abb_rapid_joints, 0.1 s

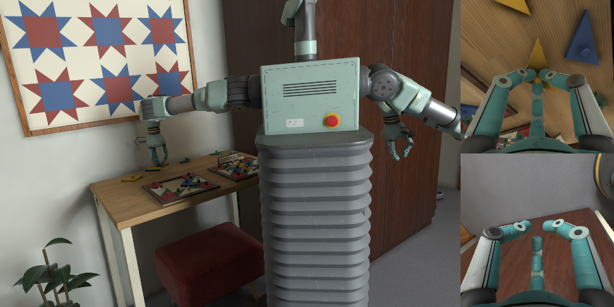R joints 14 60 -18 141 162 160 77, 320 -383 72, 14 -25 -96, 16 96 -23, 22, tips 0 -19 146, 16 9 146, -16 9 146. L joints 64 76 -73 58 -119 95 -6, 398 686 58, 0 0 -100, 74 67 0, 8, tips 0 13 146, 9 -5 146, -10 -6 146. Torso joints 325. Base. Camera -988 84 462, 95 17 -26, 15 -99 -9
T_ROB_R: MoveAbsJ [13.8,60.1,-18.4,141.2,161.9,160.0,76.6], vmax, fine, tool0;
T_ROB_R: g_MoveTo 21.8;
T_ROB_R: Set_thumb [0.0,-19.0,146.3];
T_ROB_R: Set_index [16.4,9.4,146.1];
T_ROB_R: Set_middle [-16.4,9.4,146.1];
T_ROB_L: MoveAbsJ [64.1,76.4,-73.5,57.7,-118.8,94.6,-5.6], vmax, fine, tool0;
T_ROB_L: g_MoveTo 7.6;
T_ROB_L: Set_thumb [0.0,12.5,145.8];
T_ROB_L: Set_index [9.4,-5.4,146.1];
T_ROB_L: Set_middle [-10.5,-5.9,145.7];
Set_torso [325.2];
Set_base [0.0,0.0,0.0];

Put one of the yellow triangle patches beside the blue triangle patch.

T_ROB_R: g_MoveTo 22.0;
T_ROB_R: Set_thumb [0.0,-18.8,146.3];
T_ROB_R: Set_index [16.7,9.5,146.2];
T_ROB_R: Set_middle [-16.7,9.5,146.2];
T_ROB_L: MoveAbsJ [63.0,84.3,-74.3,73.4,-117.3,93.5,-19.1], vmax, fine, tool0;
T_ROB_L: g_MoveTo 0.0;
T_ROB_L: Set_thumb [0.0,4.9,142.2];
T_ROB_L: Set_index [-0.6,0.4,140.5];
T_ROB_L: Set_middle [-1.1,-0.4,140.2];
Set_base [0.0,-0.1,0.0];
